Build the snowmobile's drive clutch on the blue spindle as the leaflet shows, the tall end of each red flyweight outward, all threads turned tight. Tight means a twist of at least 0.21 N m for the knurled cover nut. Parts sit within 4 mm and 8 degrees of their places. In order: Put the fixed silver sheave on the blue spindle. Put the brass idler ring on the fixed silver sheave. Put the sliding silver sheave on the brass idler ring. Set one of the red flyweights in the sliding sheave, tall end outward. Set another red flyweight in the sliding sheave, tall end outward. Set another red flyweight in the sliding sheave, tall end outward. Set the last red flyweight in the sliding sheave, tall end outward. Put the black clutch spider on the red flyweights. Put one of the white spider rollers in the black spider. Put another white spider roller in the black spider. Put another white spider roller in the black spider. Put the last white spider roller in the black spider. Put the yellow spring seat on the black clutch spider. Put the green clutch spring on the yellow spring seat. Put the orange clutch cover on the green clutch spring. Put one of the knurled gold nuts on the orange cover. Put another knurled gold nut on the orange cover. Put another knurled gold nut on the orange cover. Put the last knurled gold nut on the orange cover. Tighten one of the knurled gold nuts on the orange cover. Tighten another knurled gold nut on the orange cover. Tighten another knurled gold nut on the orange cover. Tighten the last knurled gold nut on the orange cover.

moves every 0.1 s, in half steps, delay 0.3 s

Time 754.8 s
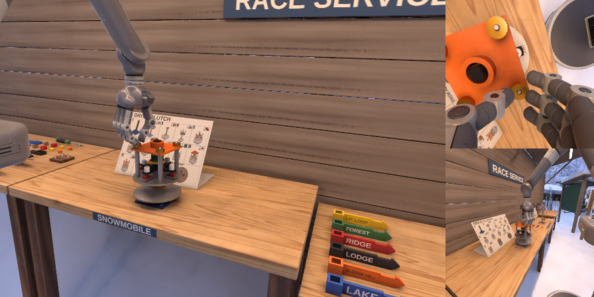C515 R432561497500600500428500431015t500480676i530518678m500518678r470518678e402424432

R500516500502546501500
R498512499500586500500
R497512501497606501500m500499500
R499510502497610501500t500499501
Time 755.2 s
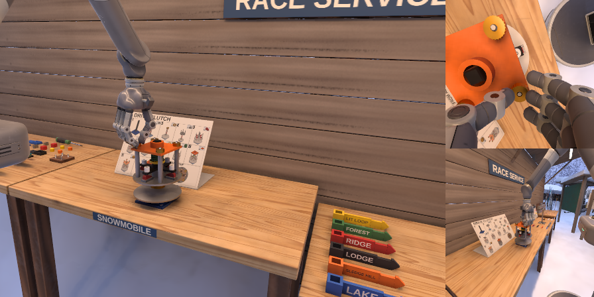C515 R432562497500600501418500443015t500481675i530518678m500519678r470518678e402424433

R498510499500610500500m500498500
R498510499500608500500m500497500
R497510501499608502500
R499510502499608502500t500499501m500496500
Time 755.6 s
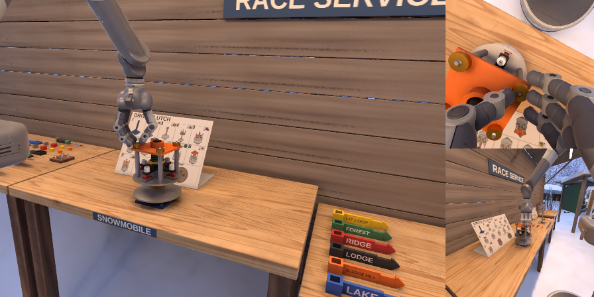C515 R432563497500600501405500531016t500480675i530518678m500520678r470518678e397424436

R500510500499610502500t500499501
R500510500499610502500m500496499
R500510500500610500500
R500510500500612500500
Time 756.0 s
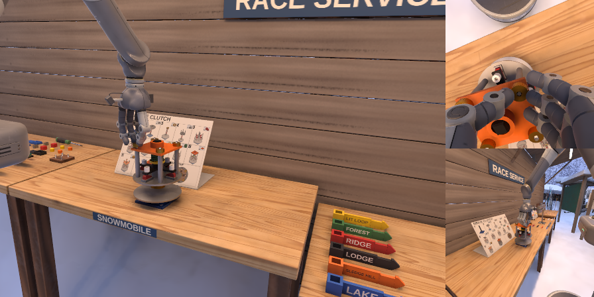C515 R432563497500600500449500586016t500480676i530518678m500519679r470518678e392424440

R500510500499614502500m500496499
R500510500499616502500
R500510500500616500500r500502500
R500510500500614500500t500500501
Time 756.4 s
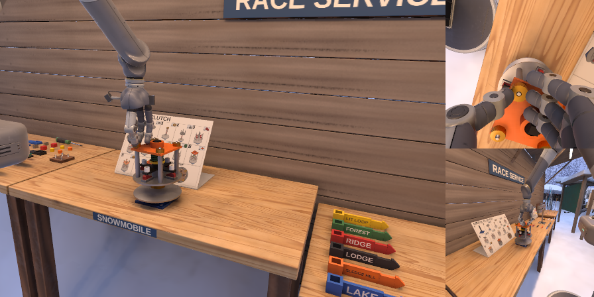C515 R433563497500600500531500595016t500479676i530518678m500519679r470516678e387425443

R500510500500614500500m500496498r500501500
R500510500500614500500e464514529
R500510500498614499500m500496498
R500510500498616499500m500495499
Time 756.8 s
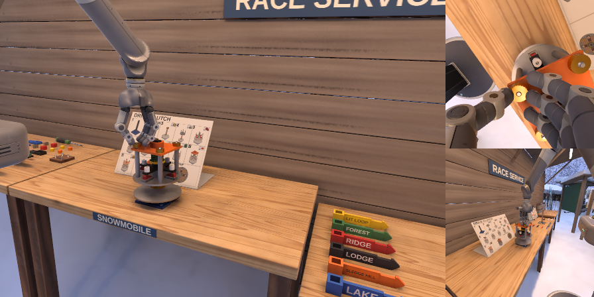C515 R433563497499600500593501537016t500479676i530518678m500519678r470518678e381426447

R500510500499616497500
R500510500499614497500
R500510500499614497500t500501501
R500510500500614500500
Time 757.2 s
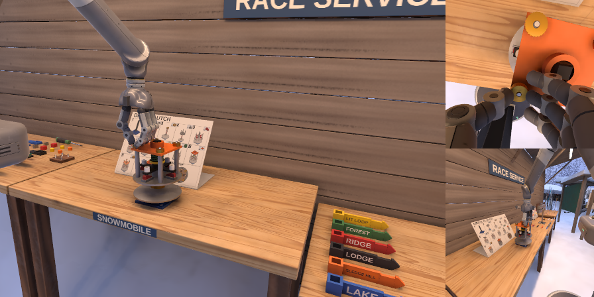C515 R433563497499600500588501452016t500479676i530517678m500519678r470518678e372430453

R500510500500614500500
R498510499498614499500m500494498
R498510499496614499500
R497510501498614499500t500502500
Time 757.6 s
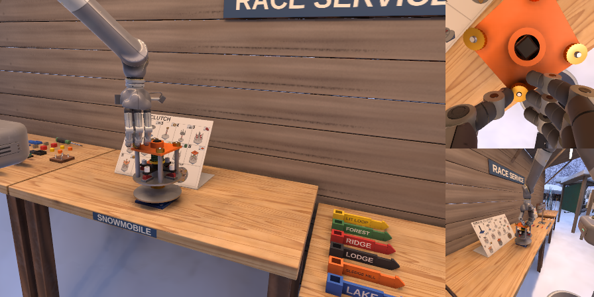C515 R432563497499600501520501402017t500479677i530517678m500519678r470518678e363434459

R499510502498616499500
R500510500497616501500
R499510502497614501500
R497510501497614501500
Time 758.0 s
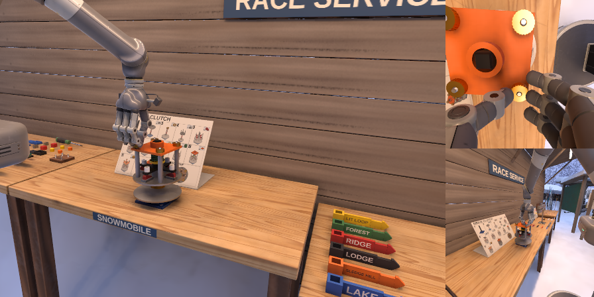C515 R432563497500600501438500422016t500479677i530517678m500519678r470518678e352444467

R498504499500588500500t500502499m500493497
R498492499500542500500e491508501
R498488499499484502500m500494498e514470484
R501492498499430502500m500499500
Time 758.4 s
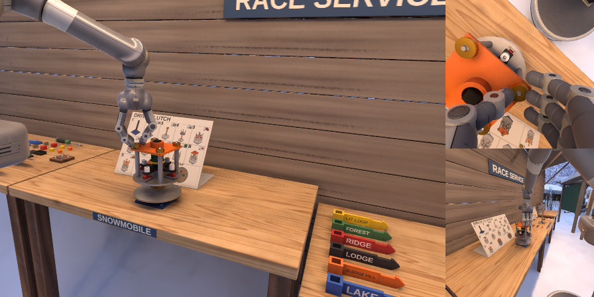C515 R432563497500600500401500489016t500479676i530518678m500518678r470518678e343457474

R503496499500398500500t500500499m500504502
R503500499500388500500t500499500m500505502
R501500498500386500500
R501498498500386500500
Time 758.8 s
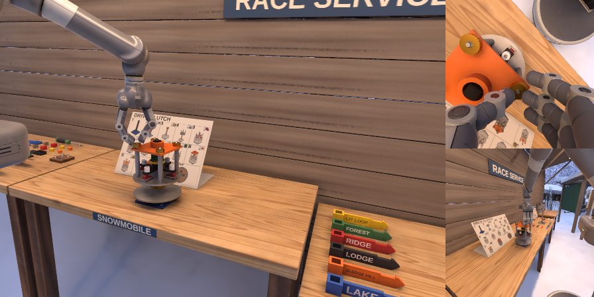C515 R432561497500600500414500449010t500481675i530518678m500514677r470518678e349447469

R500498500500388500500
R502500501502388501500
R503500499502388501500
R503500499500388500500
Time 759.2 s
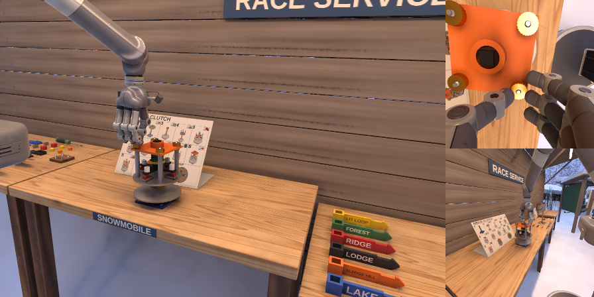C515 R432561497500600500484500401014t500480676i530518678m500518678r470518678e359436461

R500500500500388500500
R499500502500388500500
R502500501500388500500
R502500501500388500500
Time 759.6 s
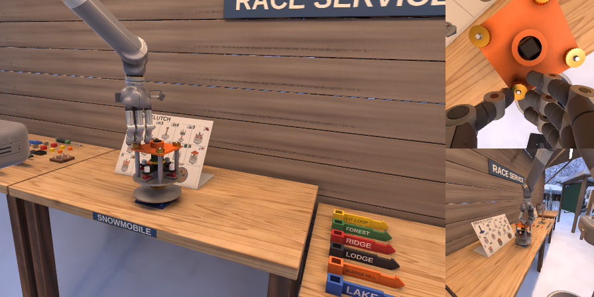C515 R432561497500600500566500425014t500480676i530518678m500518678r470518678e369430453

R500500500499388502500
R500500500499388502500
R501498503502388501500
R499500502502388501500
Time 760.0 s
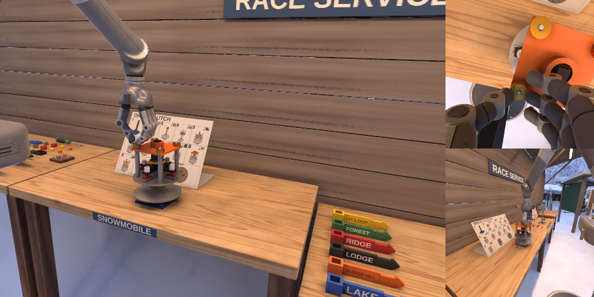C515 R433561497500600500600500502014t500480676i530518678m500518678r470518678e378427448

R498500499500390500500
R500500500500392500500
R499500502500392500500
R500500500500392500500
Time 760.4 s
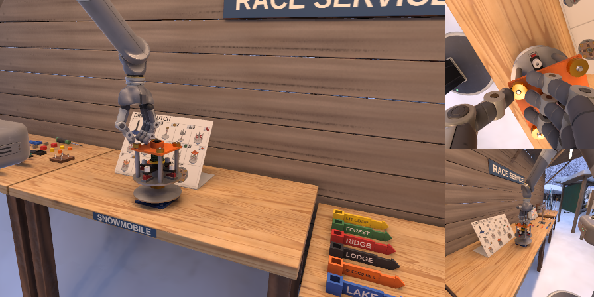C515 R433561497500600500563500577014t500480676i530518678m500518678r470518678e384425443

R498500499499394502500
R498500499499394502500
R500500500500392500500
R500500500500392500500
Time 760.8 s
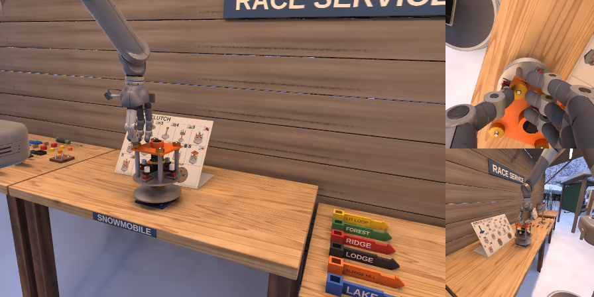C515 R432561497500600500486500599014t500480676i530518678m500518678r470518678e390424440

R498500499500394500500e517500489
R498500499500394500500
R498500499502392501500
R501500498502392501500
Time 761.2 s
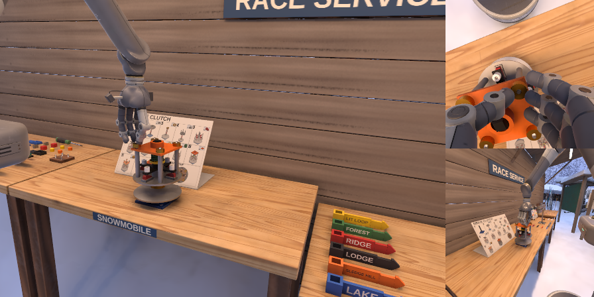C515 R432561497500600500417500556014t500480676i530518678m500518678r470518678e395424437

R501500496500394500500
R501502498500394500500
R500502500500396500500
R500500500500430500500
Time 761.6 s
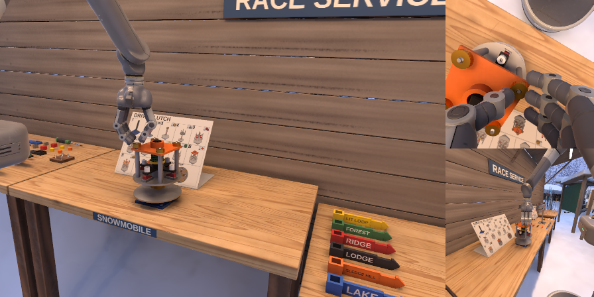C515 R432561497500600500403500476014t500480676i530518678m500518678r470518678e400424433

R500498500500474500500
hold
R500500500500500500500
hold
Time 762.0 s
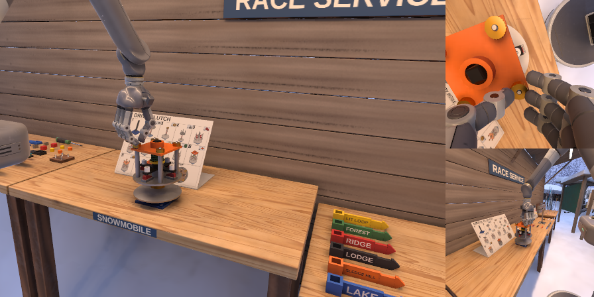C515 R432561497500600500428500431014t500480676i530518678m500518678r470518678e403424431

hold
R500510500
R501520498500504500500
R500518500500538500500
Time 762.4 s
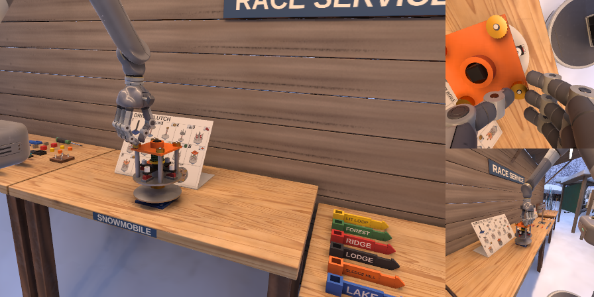C515 R432561497500600500428500431014t500480676i530518678m500518678r470518678e403424431

R500512500500582500500
R500512500497604501500t500499501
R500512500497608501500
R500512500500610500500
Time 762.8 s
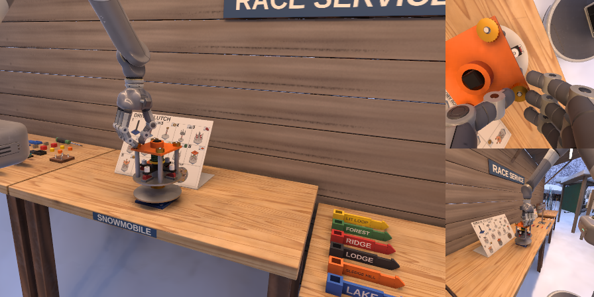C515 R432563497500600501410500456014t500481675i530518678m500518677r470518678e402425433

R500510500500610500500
R500510500498610499500t500498501m500499501
R500512500497608501500
R500512500500608500500
